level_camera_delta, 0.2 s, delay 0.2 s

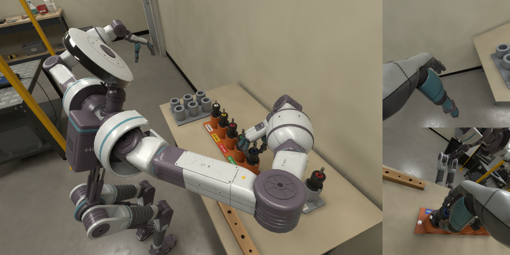R 218 753 623, 0 100 0, -100 0 -4, 41, tips 21 25 153, 34 86 155, 9 87 154. L -395 586 1423, 0 100 0, -75 0 -66, 119, tips 22 14 152, 30 -130 154, 6 -130 154. Camera 916, -7 68 73, 99 10 0

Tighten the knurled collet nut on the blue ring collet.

R500500499500585500483t503531493i498483496m499484495 L500500500
